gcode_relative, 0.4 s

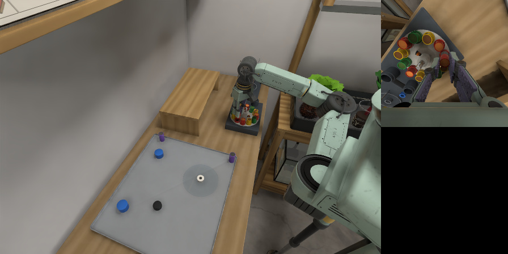R 629 -282 108, 0 0 -100, 35 94 0, 20. Base. Camera 295 427 762, 49 -51 -71, -74 -67 -3

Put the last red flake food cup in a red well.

G91 G1 X0.6 Y0.0 Z-21.8 A0.0 B0.0 C0.0 S15.5
